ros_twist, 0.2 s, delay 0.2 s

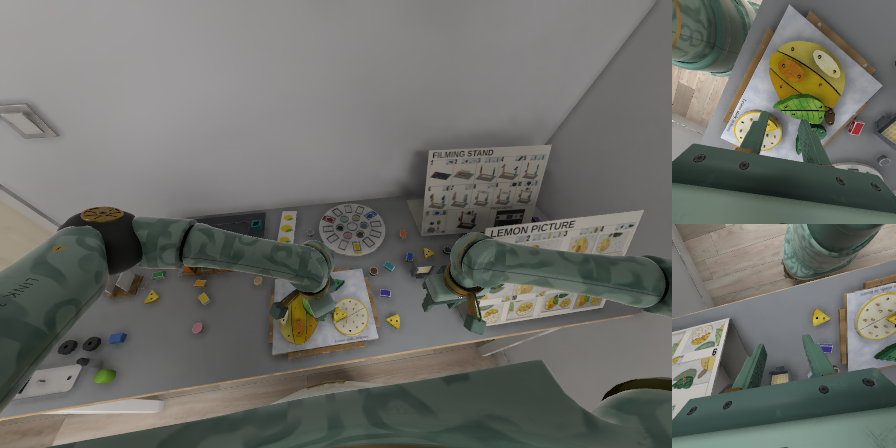R 272 -282 134, 0 0 -100, 1 100 0, 51. L 321 7 103, 0 0 -100, 94 34 0, 42. Base. Head -8 50. Camera 113 -11 669, 64 -9 -77, -14 -99 0

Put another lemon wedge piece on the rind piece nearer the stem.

right_twist: {linear: {x: 0.029, y: 0.125, z: -0.085}, angular: {x: -0.01, y: 0.02, z: 1.25}}
right_gripper: {position: 0.051}
left_twist: {linear: {x: 0.003, y: 0.245, z: 0.053}, angular: {x: 0.00, y: 0.00, z: 0.00}}
left_gripper: {position: 0.042}
cmd_vel: {linear: {x: 0.000, y: 0.000}, angular: {z: 0.00}}
head: {pan: 0.00, tilt: 0.00}
